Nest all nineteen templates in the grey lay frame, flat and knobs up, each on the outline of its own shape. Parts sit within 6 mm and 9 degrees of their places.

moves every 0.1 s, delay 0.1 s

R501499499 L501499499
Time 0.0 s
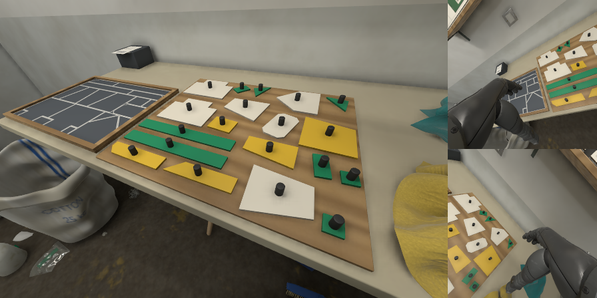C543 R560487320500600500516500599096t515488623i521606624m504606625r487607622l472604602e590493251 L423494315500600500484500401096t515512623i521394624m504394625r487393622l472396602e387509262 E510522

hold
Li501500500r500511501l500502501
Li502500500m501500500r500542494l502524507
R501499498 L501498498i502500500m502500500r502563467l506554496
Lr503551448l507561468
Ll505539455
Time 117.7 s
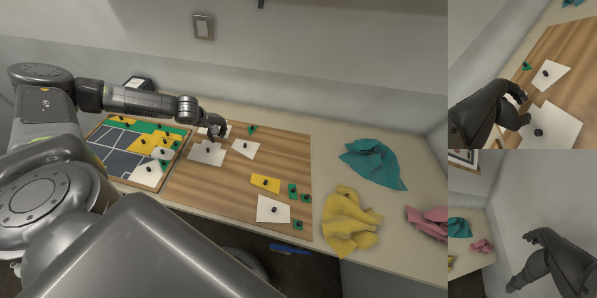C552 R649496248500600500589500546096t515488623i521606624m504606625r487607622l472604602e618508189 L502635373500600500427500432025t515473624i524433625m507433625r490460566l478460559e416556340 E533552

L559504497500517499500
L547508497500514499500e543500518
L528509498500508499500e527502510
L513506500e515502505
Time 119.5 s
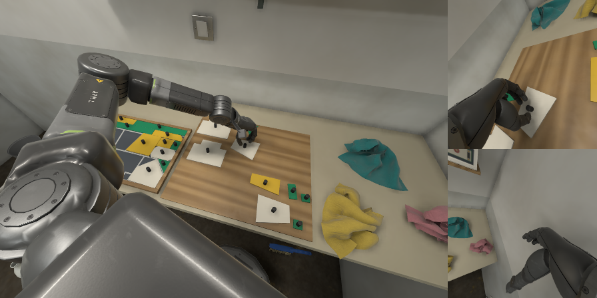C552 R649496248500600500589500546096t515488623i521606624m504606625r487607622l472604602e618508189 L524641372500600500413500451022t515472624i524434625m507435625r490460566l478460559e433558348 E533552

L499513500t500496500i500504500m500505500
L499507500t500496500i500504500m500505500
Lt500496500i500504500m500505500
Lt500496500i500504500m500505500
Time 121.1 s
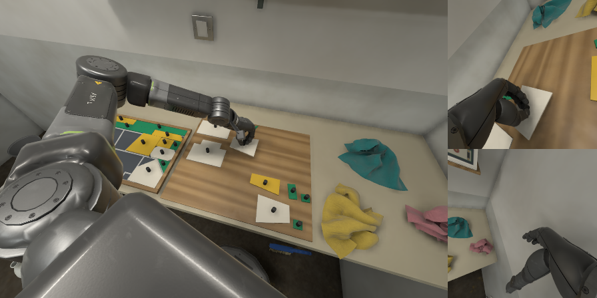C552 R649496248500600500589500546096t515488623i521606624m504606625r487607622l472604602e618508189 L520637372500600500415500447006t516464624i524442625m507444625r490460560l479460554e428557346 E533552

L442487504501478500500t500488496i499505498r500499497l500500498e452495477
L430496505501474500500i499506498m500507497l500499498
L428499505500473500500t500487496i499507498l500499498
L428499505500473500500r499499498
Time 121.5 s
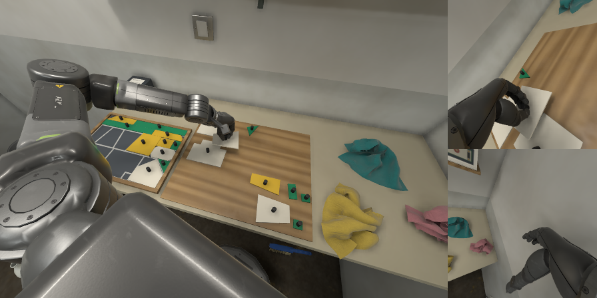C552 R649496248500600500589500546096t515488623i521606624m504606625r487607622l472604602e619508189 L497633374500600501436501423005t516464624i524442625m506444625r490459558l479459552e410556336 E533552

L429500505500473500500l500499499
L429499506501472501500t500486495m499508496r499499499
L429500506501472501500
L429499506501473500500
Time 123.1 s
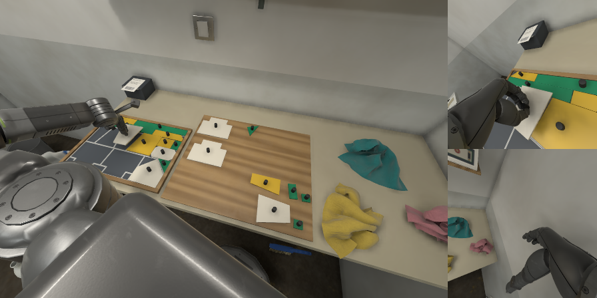C552 R649496248500600501589499546096t515488623i521606624m504606625r487607622l472604602e619508189 L395637382499600504562504422005t516463624i524442625m506445625r490458556l478458551e381553297 E533552

L493514501
hold
L501502500
hold
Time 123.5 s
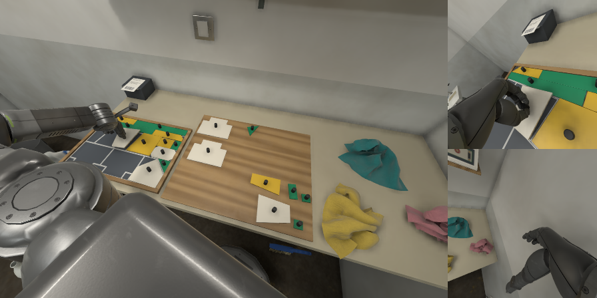C552 R649496248500600500589499546096t515488623i521606624m504606625r487607622l472604602e619508189 L392641382499600504564504424005t516463624i524442625m506445625r490458556l478458551e382553298 E533552

hold
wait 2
L502499500
L503499501
L504499501
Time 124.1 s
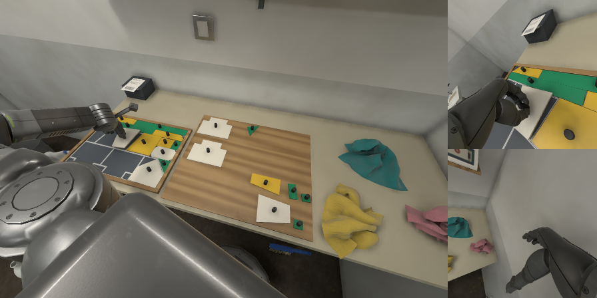C552 R649496248500600500589499546096t515488623i521606624m504606625r487607622l472604602e619508189 L392641382499600504564504423005t516463624i524442625m506445625r490458556l478458551e382553299 E533552

hold
Lt499487495i498507497r500499499
hold
hold
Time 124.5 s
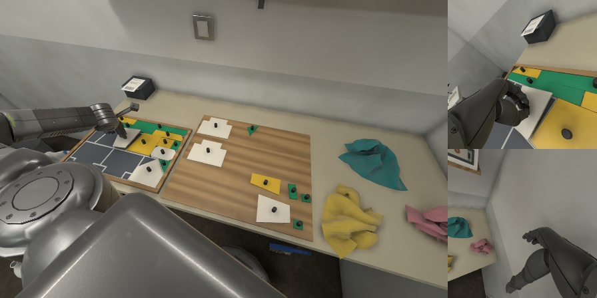C552 R649496248500600500589499546096t515488623i521606624m504606625r487607622l472604602e619508189 L393641382499600504564504423005t515464624i524443625m506445625r490457556l478458551e382553299 E533552

L500499500499506501500
L500499499499511502500
L500500499499510502500
L501502500
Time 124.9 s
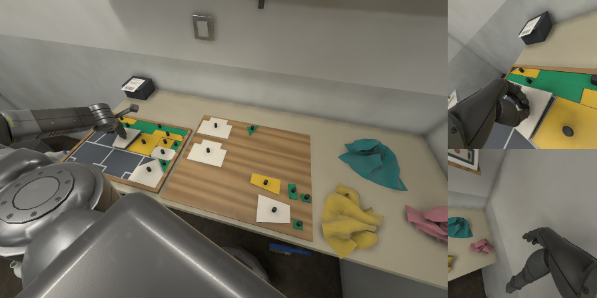C552 R649496248500600500589499546096t515488623i521606624m504606625r487607622l472604602e619508189 L393641382497600503557504418005t515464624i524443625m506445625r490457556l478458551e382552298 E533552

L501505500
L501507500
L502506501
L503504502
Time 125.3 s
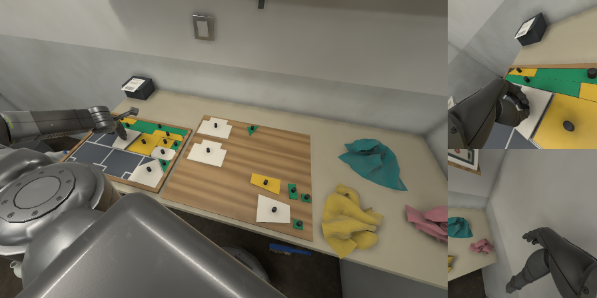C552 R649496248500600500589499546096t515488623i521606624m504606625r487607622l472604602e619508189 L393644382497600503556504417005t515464624i524443625m506445625r490457556l478458551e382553299 E533552

L503502502
L503500501
L503499501
hold
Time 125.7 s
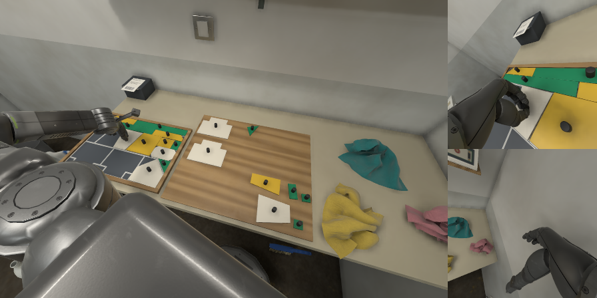C552 R649496248500600500589499546096t515488623i521606624m504606625r487607622l472604602e619508189 L394644382497600503556504417005t515464624i524443625m506445625r490457556l478458551e383553300 E533552

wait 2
L501500501t500490497i499505498m500506497
Lt500497499i500502499m500502499
L501500500t500501500i500499500m500499500
Lt500501500
Lt500502500i500498500m500498500
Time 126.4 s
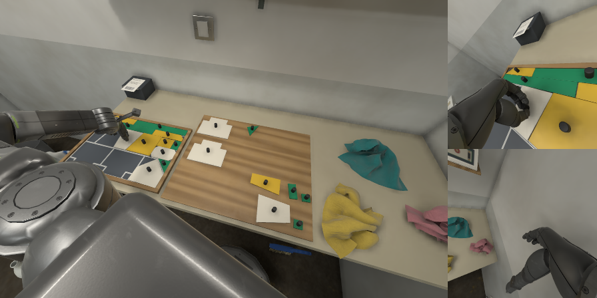C552 R649496248500600500589499546096t515488623i521606624m504606625r487607622l472604602e619508189 L394644382497600503556504417009t515466624i524441625m506443625r490457556l478458551e383553300 E533552

L501499500t500502500i500498500m500497500
L502494500t500505500i500494500m500492500r500501501l500501501
L505486499499501500500t500507500i500492500m500489500r500503503l500500503
L517477495499505500500i500494500m500492500r500500505l500501504e495499486
L532472489499509500500m500497500r500501504l501502506e494500482
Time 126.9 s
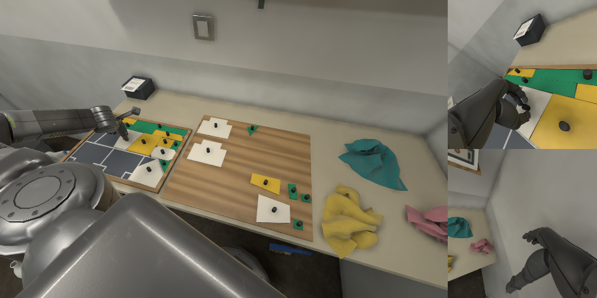C552 R649496248500600500589499546096t515488623i521606624m504606625r487607622l472604602e619508189 L397639381497600503553504415025t515473624i524433625m506432625r490459560l478459554e382552298 E533552

L551478483500514500500r500500506
L562488478499517500500l500501502
L569497475499520500500r500500504l500500502
L569499476499520500500
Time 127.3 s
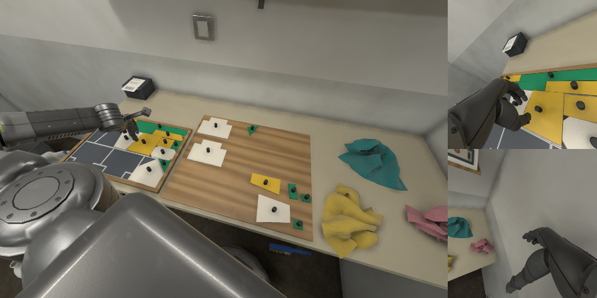C552 R649496248500600501589499546096t515488623i521606624m504606625r487607622l472604602e619508189 L417635374497600503536503407025t515473624i524433625m506433625r490460565l478460558e381552296 E533552

L571500476499520500500
L570500476499520500500e507505523
L569500475499520500500l501501501
L570500475499520499500
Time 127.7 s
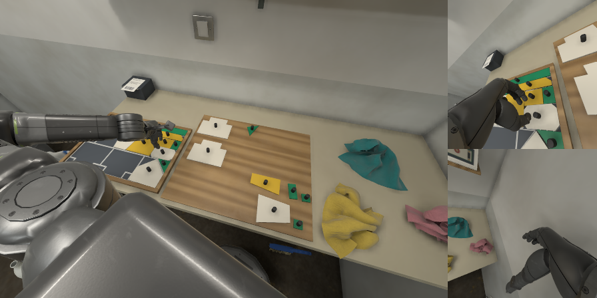C552 R649496248500600500589499546096t515488623i521606624m504606625r487607622l472604602e619508189 L443634365498600503510503401025t515473624i524433625m506433625r490460566l478460559e384553304 E533552

L570500475498520499500
L570500475498520500500
L570499476499520500500
L569500476499520500500e539508549
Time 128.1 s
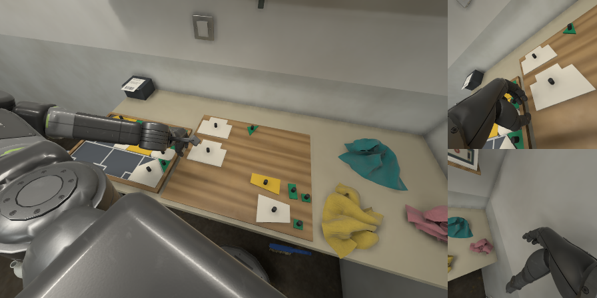C552 R649496248500600500589499546096t515488623i521606624m504606625r487607622l472604602e619508189 L469634355498600501484501401025t515473624i524433625m506433625r490460566l479461560e393555320 E533552

L569500476499520499500e546506549
L569499475499520499500
L569499475499520500500
L569500475499520500500
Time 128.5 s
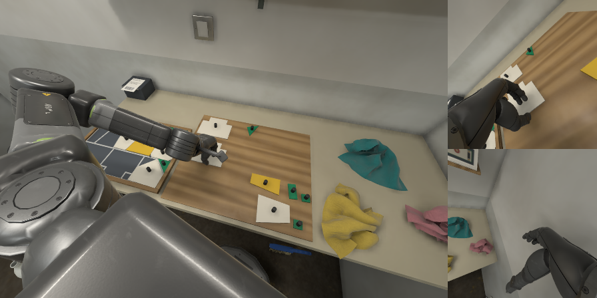C552 R649496248500600500589499546096t515488623i521606624m504606625r487607622l472604602e619509189 L495635345499600501459500409025t515473624i524433625m506433625r490460566l479461560e413558338 E533552

L568500476500520500500e565507534
L569499475500520499500e568505528
L569499475500520499500e569504522
L567500475499519499500e565505515
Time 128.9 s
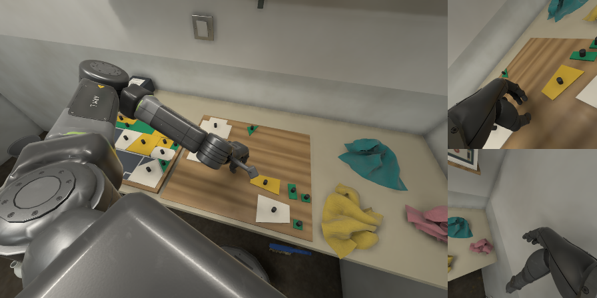C552 R649496248500600500589500546096t515488623i521606624m504606625r487607622l472604602e618509189 L521635336499600501437500423025t515473624i524433625m506433625r490460566l479461560e438561349 E533552

L558505478499517499500e557506509
L545508483499514499500e544505504
L526509490e526506501
L511506496500504499500
